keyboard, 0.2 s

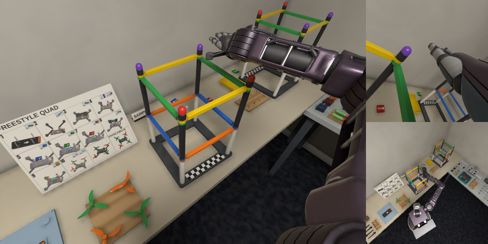R 129 307 586, -1 90 43, -2 -43 90, 24, tips 47 87 62, 22 120 81, 4 129 86, -15 121 82, -33 103 72. Base. Head -23 47. Camera 1480, 0 73 68, 100 0 0

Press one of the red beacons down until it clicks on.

> d19 s27 e1
